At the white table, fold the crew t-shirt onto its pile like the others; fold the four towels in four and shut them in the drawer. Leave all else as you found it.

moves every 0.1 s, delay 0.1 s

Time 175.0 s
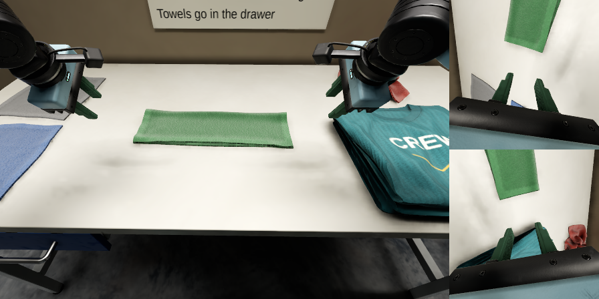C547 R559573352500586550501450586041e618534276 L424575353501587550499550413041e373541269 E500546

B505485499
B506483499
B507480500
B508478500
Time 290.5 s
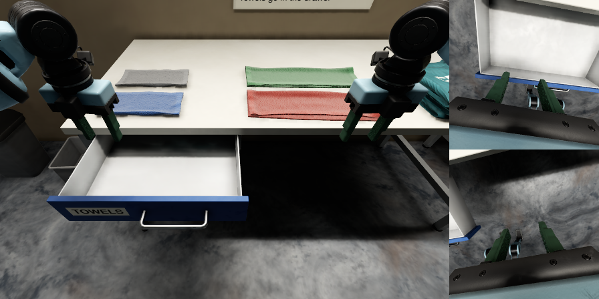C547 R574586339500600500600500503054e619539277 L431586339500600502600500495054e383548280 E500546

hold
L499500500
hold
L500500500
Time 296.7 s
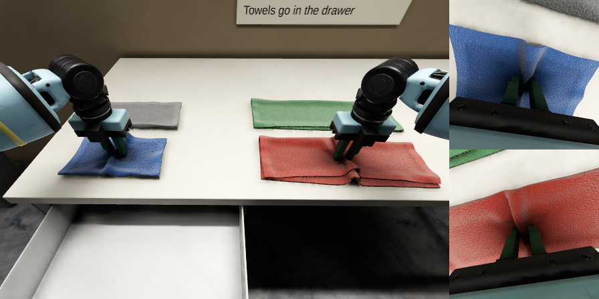C547 R576608344499600501600501494019e617548280 L428609347500600501600500500019e386559282 E500546

hold
R500504500500500500493
R500504500500500500493
R501504500 L500504500499500500493
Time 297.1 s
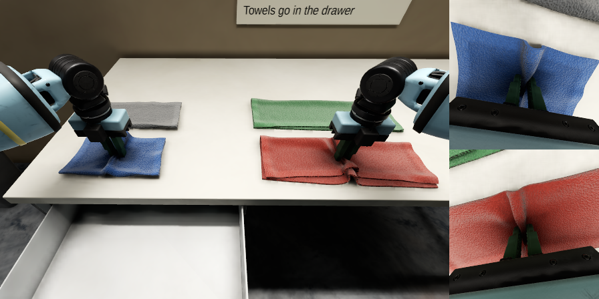C547 R576608344500600500600500494011e617548280 L428608347500600501600500500014e386559282 E500546

Le500497500
hold
R500504500499500500504
R500504500499500500490 L500506500500500500495
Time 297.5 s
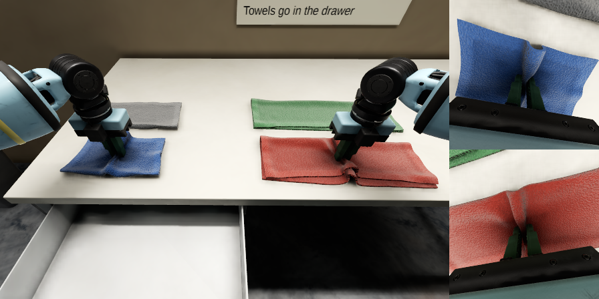C547 R576609344500600501600500494011e617549280 L428608347501600500600499500011e386558282 E500546

hold
hold
hold
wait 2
R501498500 L500500500
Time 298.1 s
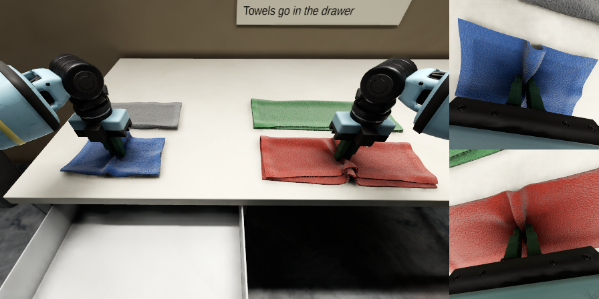C547 R576609344500600500600500494010e617549280 L428608347501600501600499500010e386558282 E500546

R501491500 L500494500
R501484500 L499488500
R500478500 L499481499
R500474499 L500477499
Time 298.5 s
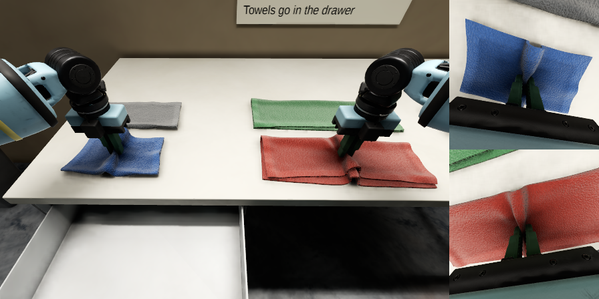C547 R576603344500600500600500494008e617547279 L428605346500600500600500500009e386557282 E500546

R500472500 L501476500
R500471500 L500476500
R500472500e499485500 L500477500e501493501
R500473500 L500480499e502489503
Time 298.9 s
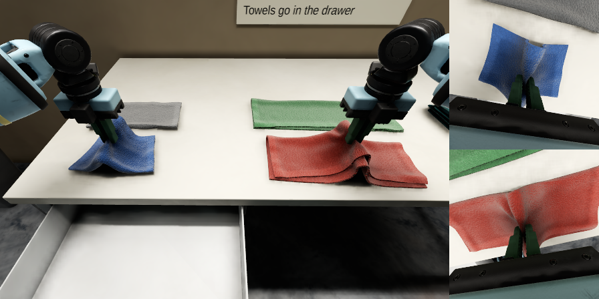C547 R576591344500600500600500494008e617543279 L428594346500600501600500500009e386553282 E500546

R500474500 L500482499
R500476499 L500484499
R499476499 L500487498
R499475498500499500500 L500488497
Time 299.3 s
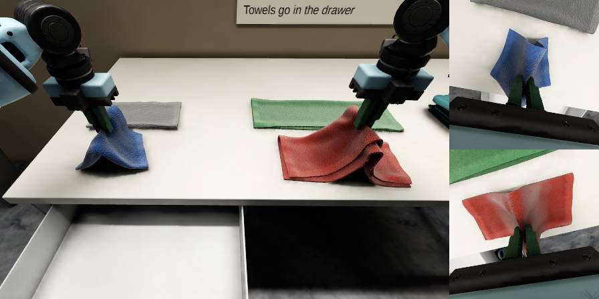C547 R576580343500600500600500494008e616537279 L428586346501600500600499500009e387548283 E500546

R499476498 L500489496
R499475497500499499500 L500489496
R498475497500499499500 L499489495
R498475497500499500500 L500489495e497491497
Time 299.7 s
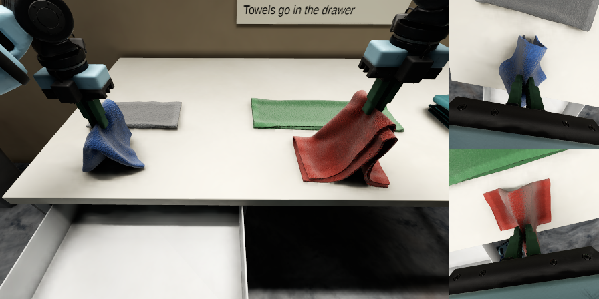C547 R575569342500600500600500496008e615533279 L428581344500600500600500500009e386547282 E500546

R498476496500499500500 L500490495e498489498
R498477496500498500500 L500491495e497490497
R498480496 L500493495e497491497
R499482497500499500500 L500493495e497494497
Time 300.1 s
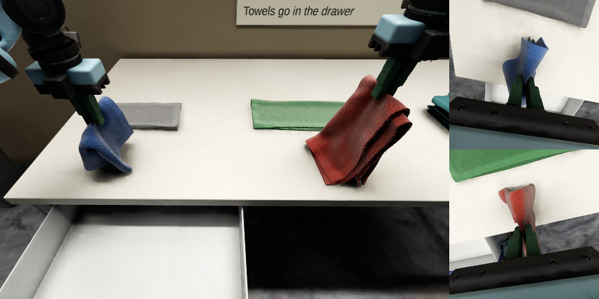C547 R574560341500600500600500498008e614529279 L428578342500600500600500500009e385543281 E500546

R499483497500499500500 L500493496
R499488498 L500495497
R499490499500499500500e498491497 L500496498
Re499492497
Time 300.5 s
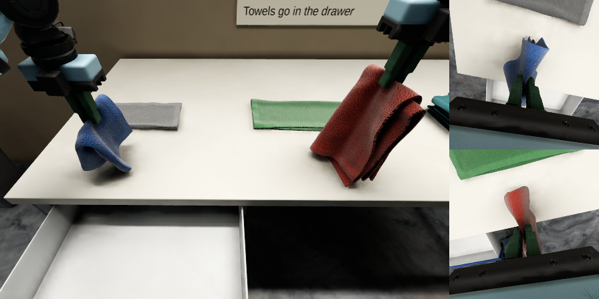C547 R574554340500600500600500499008e612526279 L428576340501600500600499500009e384542281 E500546

R500498499 L500499499
hold
hold
hold
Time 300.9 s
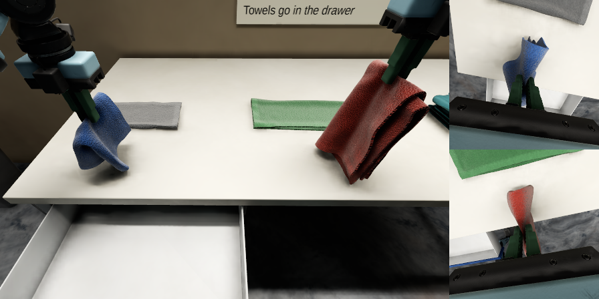C547 R574552339500600500600500500008e612523278 L428574340501600500600499500009e384541280 E500546

hold
hold
hold
hold
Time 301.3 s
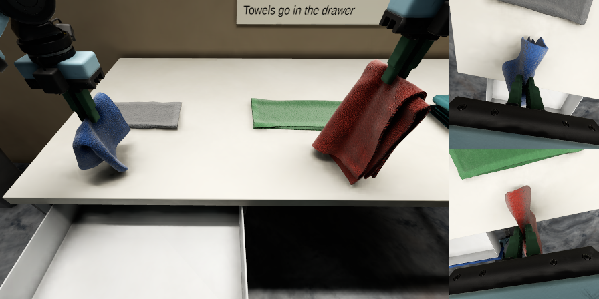C547 R574552339500600500600500500008e612523278 L428575340501600500600499500009e384541280 E500546

hold
hold
hold
hold
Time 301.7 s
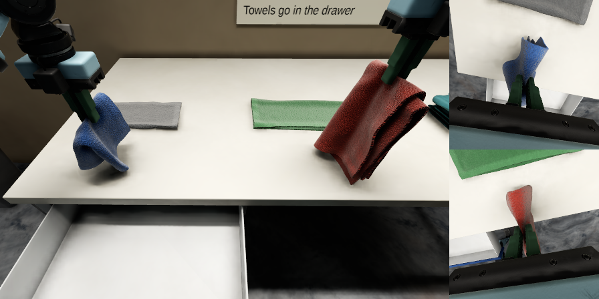C547 R574552339500600500600500500008e612523278 L428575340501600500600499500009e384541280 E500546

hold
hold
hold
hold
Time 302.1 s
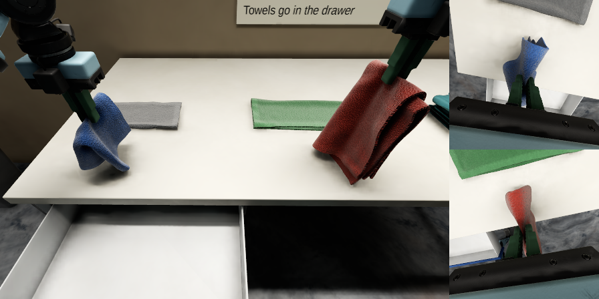C547 R574552339500600500600500500008e612523278 L428575340501600500600499500009e384541280 E500546

hold
hold
hold
hold
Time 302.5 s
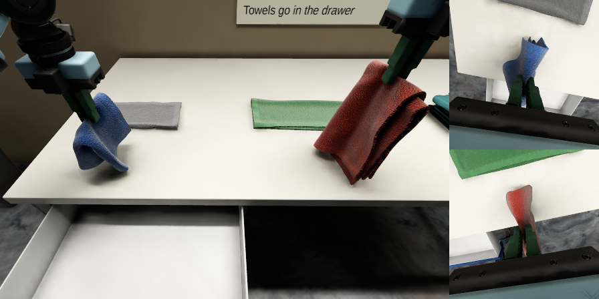C547 R574552339500600500600500500008e612523278 L428575340501600500600499500009e384541280 E500546

hold
hold
hold
hold
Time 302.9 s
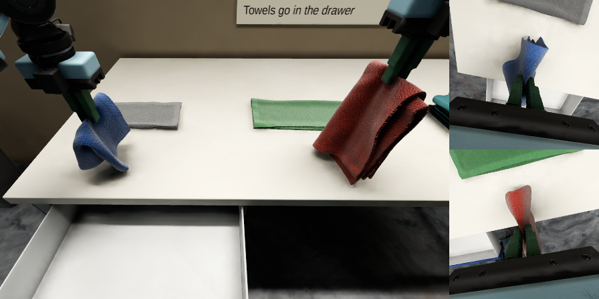C547 R574552339500600500600500500008e612523278 L428575340501600500600499500009e384541280 E500546

hold
hold
hold
E504508
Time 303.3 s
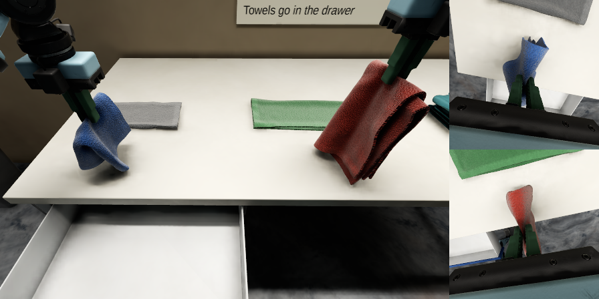C547 R574552339500600500600500500008e612523278 L428575340501600500600499500009e384541280 E500546

E516528
E528550
E533558
E525544
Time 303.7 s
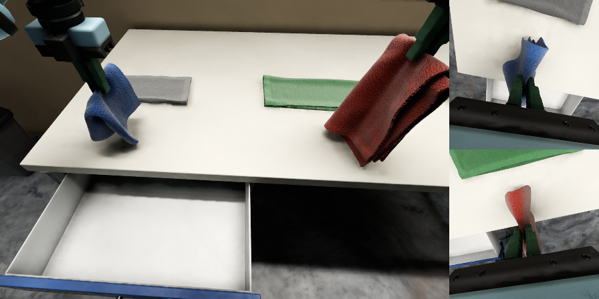C554 R581550335500600500600500492008e615521271 L436572346501600500600499493009e388539290 E504553

hold
hold
hold
hold
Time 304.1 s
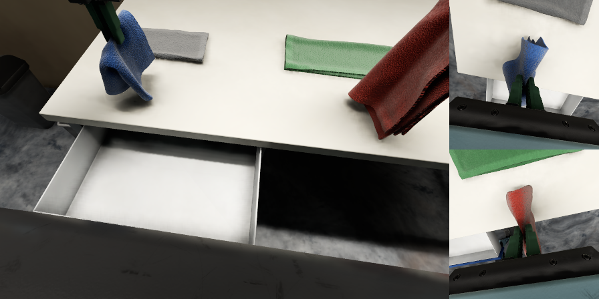C561 R588548330500600500599500486008e618519264 L444570351501600500599499486009e392537298 E508560

hold
hold
hold
R498498496
R497496492501500500500
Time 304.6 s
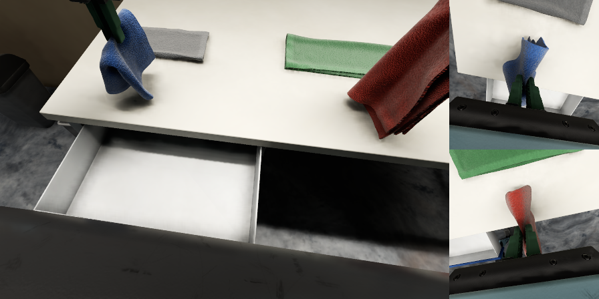C561 R588548330500600500599500486008e618519264 L444570351501600500599499486009e392537298 E508560

R496493489
R495492487501500500500
R494493486501500499500
R494493487501500499500
